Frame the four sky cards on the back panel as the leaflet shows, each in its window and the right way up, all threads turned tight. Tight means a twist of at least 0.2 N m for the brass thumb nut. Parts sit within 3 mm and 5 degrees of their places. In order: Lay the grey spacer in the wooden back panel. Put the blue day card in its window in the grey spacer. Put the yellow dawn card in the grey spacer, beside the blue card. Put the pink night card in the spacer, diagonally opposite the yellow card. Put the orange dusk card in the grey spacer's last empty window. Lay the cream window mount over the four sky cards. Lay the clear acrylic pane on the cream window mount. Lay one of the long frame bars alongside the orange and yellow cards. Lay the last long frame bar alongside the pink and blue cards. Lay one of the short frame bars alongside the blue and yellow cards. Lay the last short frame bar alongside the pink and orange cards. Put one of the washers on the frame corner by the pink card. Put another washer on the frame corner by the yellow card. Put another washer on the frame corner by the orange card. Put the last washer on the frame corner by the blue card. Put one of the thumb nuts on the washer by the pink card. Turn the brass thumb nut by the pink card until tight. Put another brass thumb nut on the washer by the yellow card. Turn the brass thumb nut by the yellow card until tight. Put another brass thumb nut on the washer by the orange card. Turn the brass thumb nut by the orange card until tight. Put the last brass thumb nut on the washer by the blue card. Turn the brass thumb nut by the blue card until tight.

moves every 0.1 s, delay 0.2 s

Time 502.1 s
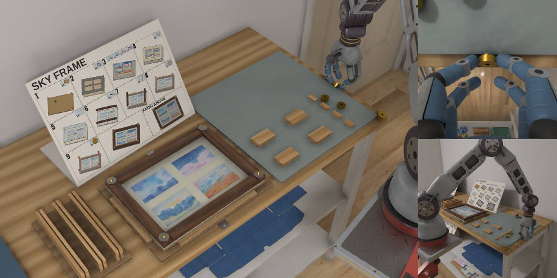C546 R607776581500600500434500575022t518481647i518519647m482517647r482482647e615640521

Rt500508497i500489496m500493497r500507497
hold
Ri500489497m500495498
hold
Rt500506498i500490497m500500501
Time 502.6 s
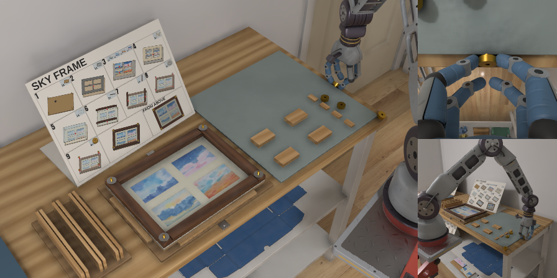C546 R607776581500600500434500575020t518482646i518519647m482509644r482490644e615640521

Rt500505499i500492498m500502501r500498501
hold
R499497500
R499492500
R496491499t500504498m500501500
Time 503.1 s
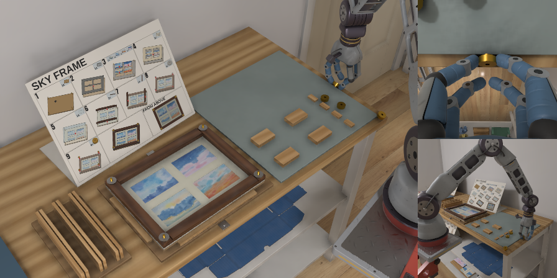C546 R607775581500600500434500575021t518482647i518519647m482509645r482490645e615640521

R490495499
R487499498
R488501498
R492502499
R496505500
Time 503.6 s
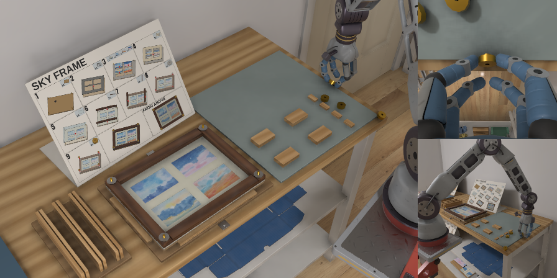C546 R603773580500600500434500575021t518482647i518518647m482510645r482489645e613638519

R499505500
hold
hold
Rt500504499i500495498
Rt500501500i500498500
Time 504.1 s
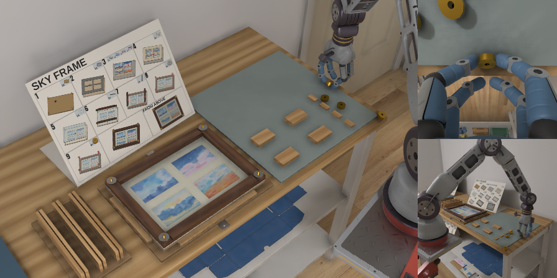C546 R601774580500600500434500575020t518482646i518518647m482510645r482489645e612639520

Rt500499500i500501500
R501500500m500501500r500499500
Rt500499500i500501500m500502500r500498500
Ri500502500m500502500r500498500
Rt500497500i500503500m500504500r500496500
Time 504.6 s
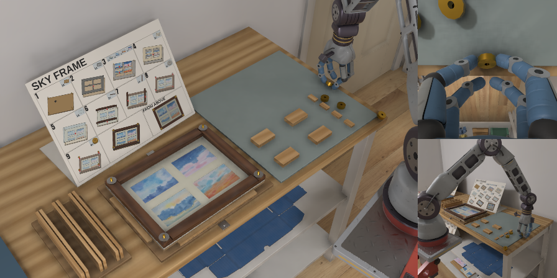C546 R601774580500600500434500575023t518480647i518519647m482511645r482489645e612639520

Ri500504500
Ri500504500
Rt500501500i500504500
R499500499t500501500
R497500498i500501500
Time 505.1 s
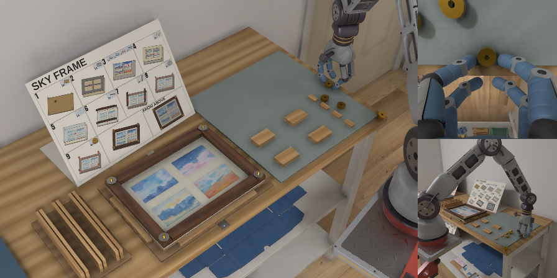C546 R601774580500600500434500575030t518477647i518523647m482515645r482485645e612639520

R495499497i500499500
R497500497
R499500499m500504501r500496501
Ri500499500m500506501r500495501
Ri500499500m500506501r500495501
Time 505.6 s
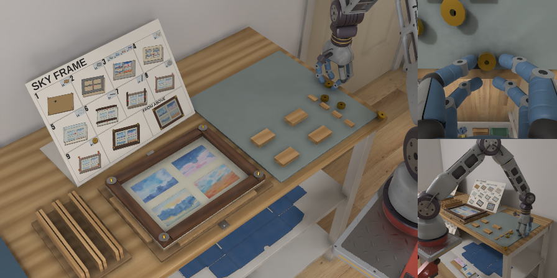C546 R600774579500600500434500575029t518478647i518524647m482515645r482484645e611639519

Rt500502500i500498500m500500501r500499501
Rt500505500i500495500m500497501r500503501
Rt500505500i500495500
Rt500505500i500495500m500496500r500504500
Rt501500500i500499500m500495500r500505500
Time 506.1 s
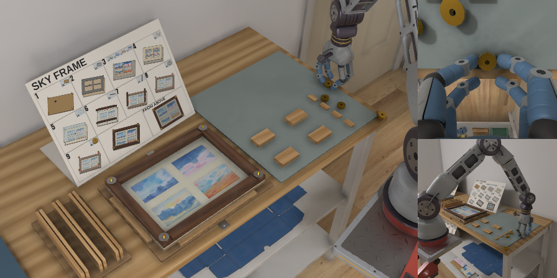C546 R600774579500600500434500575023t518481647i518521647m482518646r482481646e611639519

Rt500506498i500492497m500493498r500507498
Rt500511495i500484493m500487494r500513494
Rt500516493i500477490m500482491r500518491
Ri500479491m500487493r500513493
Rt500516494i500478492r500510496
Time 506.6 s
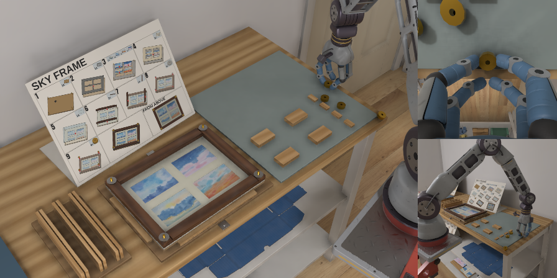C546 R600774579500600500434500575019t518483646i518518646m482507643r482493643e611639519

Ri500478491m500490496
hold
hold
R498488499501498500500
R493478496501494500500
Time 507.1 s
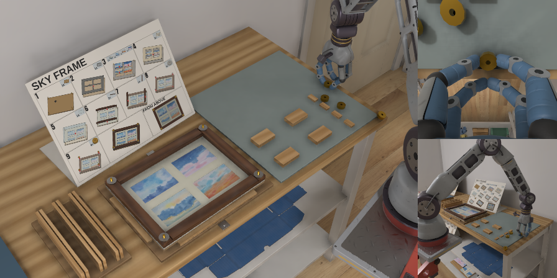C546 R600774579500600500434500575018t518484646i518519646m482506643r482494643e611639519

R477479485500480500500
R459488475499464499500
R450492470500456499500
R448493469500454500500
R447493468499453501500
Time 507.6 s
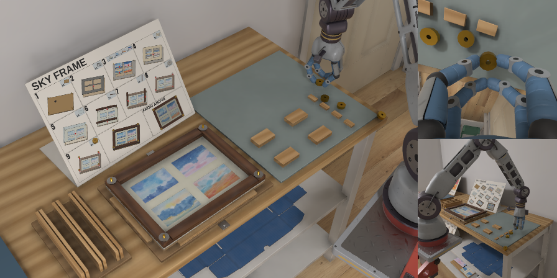C546 R587766571500600500411500546018t518484646i518519646m482506643r482494643e607633512

R447494467499453500500
R448494468500453500500
R448493468500453500500
R448493469499453500500
R447493469499453501500
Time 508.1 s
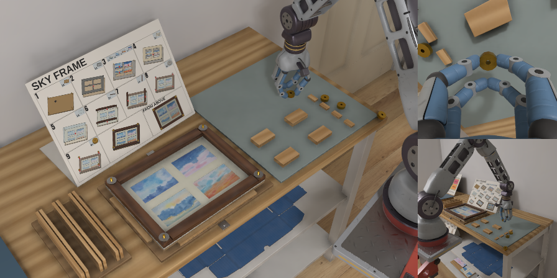C546 R559763554500600501408501461018t518484646i518519646m482506643r482494643e592629502

R447494468499454501500
R447493468500454500500
R447493469500453500500
R448493468499453500500
R447494468499453500500
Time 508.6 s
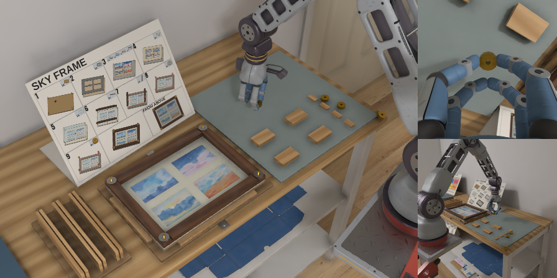C546 R531759537500600501470501405018t518484646i518519646m482506643r482494643e579628491

R447494468500454501500
R449494470500455501500
R453494472499458500500
R463495478499467500500
R475497484500477501500
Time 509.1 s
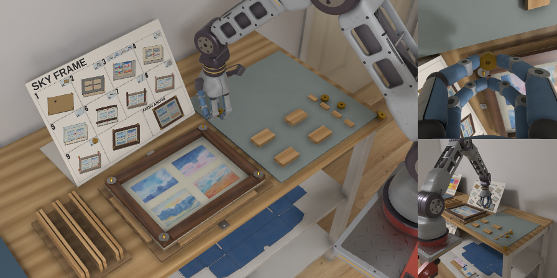C546 R505756522500600500546500411018t518484646i518519646m482506643r482494643e565632482

R487498492500488501500
hold
hold
Ri501477491m500490495r500510495
R501502501i501477491
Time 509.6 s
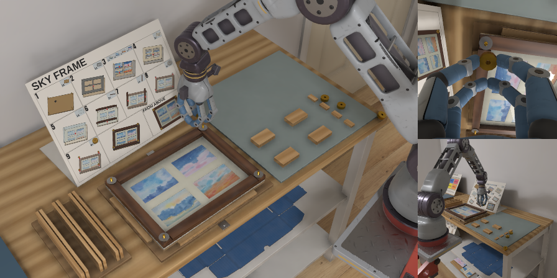C546 R493754514500600500575500434018t518484646i518519646m482506643r482494643e560635478

R502510505i501477491
R504517508i501477491
R504518507i501477491
R502514504i501477491
R501508502i501477491
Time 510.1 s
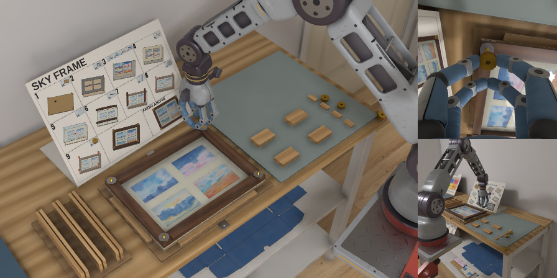C546 R495759517500600500575500433018t518484647i518518646m482506643r482494643e559637480

Ri502477491
Ri502477491
Ri502477491
R500500500i502477490
R500502500i502477490
R500504500i502477490
R500505500i502477491
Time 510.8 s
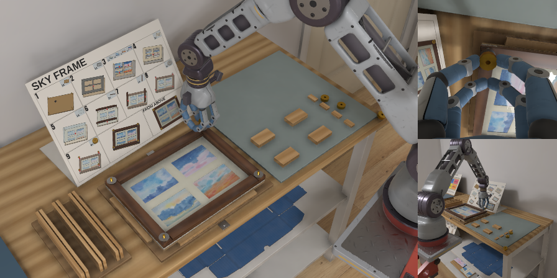C546 R495762517500600500575500434018t518484647i518518647m482506643r482494643e558638481

R500504500i502477491
R500504500i502477490
R500504500i502477490
Ri502478491
R500500500i502478491
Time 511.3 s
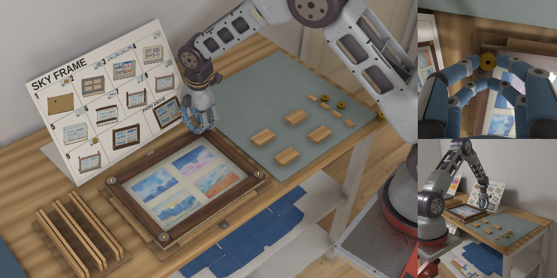C546 R495764517500600500575500434018t518484647i518518647m482506643r482494643e557640482

Ri502478491
Ri502478491
Ri502478491
Ri502478491
Ri502478491
R499500501500504500500i502478491
R498500502500515500500i502478491
R498500504500529500500i502477491
R497500506500544500500i502477491
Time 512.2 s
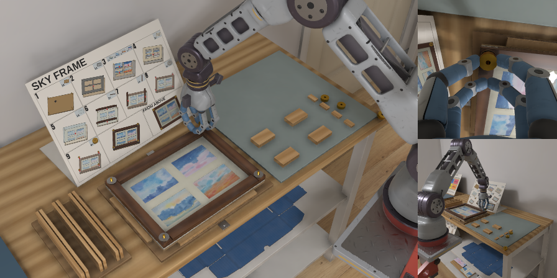C546 R495764517500600500573500432018t518484647i518519647m482506643r482494643e557640482

R498500508500555500500i502478491
R499501508500559500500i502477490
R501501508500559500500i502477490
R503500508500559500500i502477491
R504500507500559500500i502478491
